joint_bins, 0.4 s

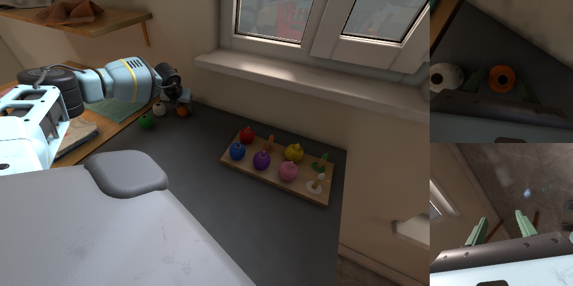R joints 88 84 -121 132 -2 -47 5, 312 -376 655, 48 0 -87, -87 1 -48, 60. L joints 95 73 -78 73 -110 55 41, 562 643 778, 36 24 -90, 56 -83 1, 67. Torso joints 360. Base. Head 46 46. Camera 187 58 1263, 49 50 -72, 72 -70 0

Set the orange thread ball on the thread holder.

128 128 128 128 128 128 128 140 128 128 128 128 128 128 128 149 128 128 128 128 128 128
